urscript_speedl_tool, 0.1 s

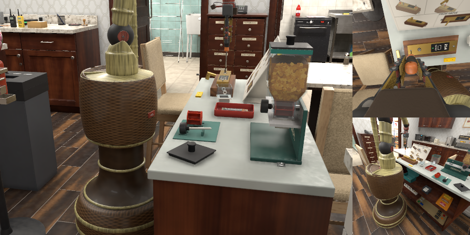R 273 233 1957, 0 100 0, -26 0 -97, 31. Base. Camera 1241, 0 33 94, 100 0 0

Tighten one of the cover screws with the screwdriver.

speedl(in_tool([0.010, 0.012, 0.000, 0.03, -0.01, -2.18]), a=5)
rq_move(255)
set_base([0.000, 0.000, 0.00])
